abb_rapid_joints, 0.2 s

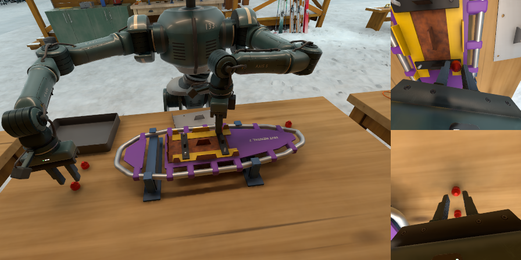R joints 92 55 -101 68 -85 82 5, 539 -426 52, 0 0 -100, 14 -99 0, 32. L joints 85 22 -81 99 87 -98 -30, 434 42 107, 0 0 -100, -96 29 0, 28. Torso joints 342. Base. Camera 917 -69 501, -77 5 -64, 10 99 -4
T_ROB_R: MoveAbsJ [92.3,55.1,-101.2,68.1,-85.1,81.6,4.5], vmax, fine, tool0;
T_ROB_R: g_MoveTo 31.5;
T_ROB_L: MoveAbsJ [85.1,21.7,-80.8,98.5,86.6,-98.2,-30.4], vmax, fine, tool0;
T_ROB_L: g_MoveTo 27.6;
Set_torso [341.8];
Set_base [0.0,0.0,0.0];

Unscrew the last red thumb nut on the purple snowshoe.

T_ROB_R: MoveAbsJ [92.3,55.0,-101.2,68.1,-85.1,81.6,4.5], vmax, fine, tool0;
T_ROB_L: MoveAbsJ [85.8,21.8,-81.6,98.6,87.1,-97.6,-57.3], vmax, fine, tool0;
Set_base [-0.1,0.1,0.0];
